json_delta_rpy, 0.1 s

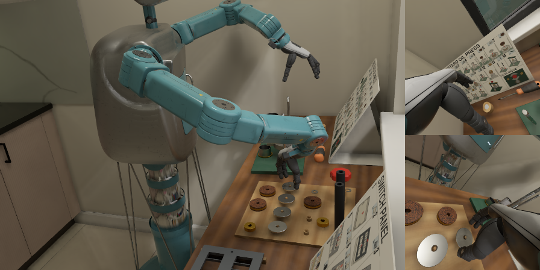R 459 -209 46, 0 0 -100, -43 91 0, 60, tips 15 9 125, 23 84 125, 6 84 125. L 543 166 263, 0 0 -100, -100 -8 0, 96, tips 15 12 123, 24 -105 124, 6 -106 125. Base. Camera 380 -1303 680, -14 91 -39, 99 10 -12

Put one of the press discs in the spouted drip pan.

{"right": {"position": {"x": -0.1, "y": 0.1, "z": -4.9}, "grip": 0.57}}
